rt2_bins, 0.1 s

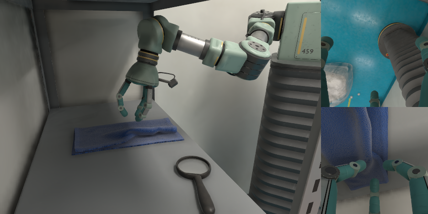R 580 -493 1032, 26 -16 -95, 97 8 25, 34, tips 0 -25 146, 22 13 146, -21 13 147. L 418 142 1151, 0 0 -100, 0 -100 0, 142, tips 0 82 147, 71 -41 147, -71 -41 147. Camera 1093 -154 1275, -84 -42 -34, -44 90 0

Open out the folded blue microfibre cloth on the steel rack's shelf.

0 116 139 126 128 138 137 193 128 128 128 128 128 128 128 128 128 128 128 128 128 128 128 0 128 128 128 128 128 128 128 128 128
